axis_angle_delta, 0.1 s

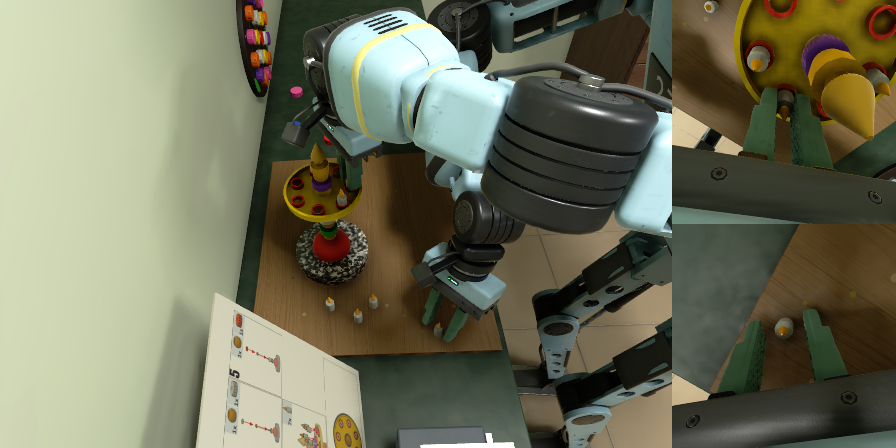R 402 129 856, 24 24 -94, 70 -71 0, 32. L 533 -33 1024, 0 0 -100, 50 -87 0, 13. Base. Camera 498 485 1535, 8 -64 -77, -100 -3 -8

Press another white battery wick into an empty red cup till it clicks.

right position: 0.0 0.0 -0.1; gripper: 3.2
left position: 0.1 0.1 -1.0; rotation: 0.50 0.86 0.09 0.1; gripper: 0.0
base: 0.0 0.0 0.0
